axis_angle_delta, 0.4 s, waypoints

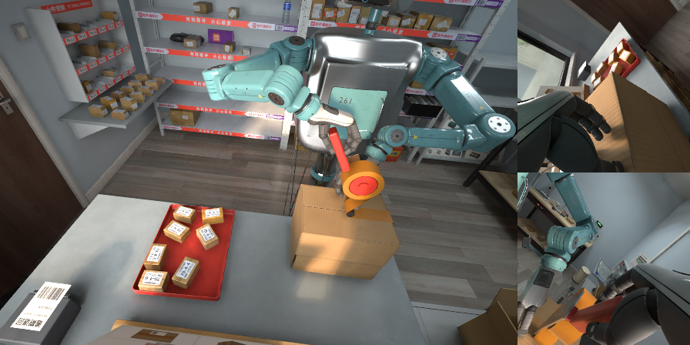R 422 -133 453, 5 34 -94, 8 94 34, 17, tips 16 32 124, 22 63 125, 5 64 125. L 355 -29 239, 27 3 -96, -27 96 -5, 40, tips 13 -20 124, 21 -74 125, 4 -75 126. Base. Camera 935 -344 797, -75 1 -66, -4 100 6

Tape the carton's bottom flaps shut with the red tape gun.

right position: -0.3 -6.4 -1.1; rotation: 1.00 0.06 -0.01 3.8; gripper: 0.2; thumb: 0.3 2.6 -1.0; index: -0.2 -1.9 -0.7; middle: 0.0 -1.1 -0.5
left position: 0.0 0.2 -0.9; rotation: -0.48 0.71 0.53 0.6; gripper: 4.1; thumb: 0.8 0.1 0.1; index: 0.0 0.0 0.0; middle: 0.0 -0.1 0.0
base: 0.0 0.0 0.0
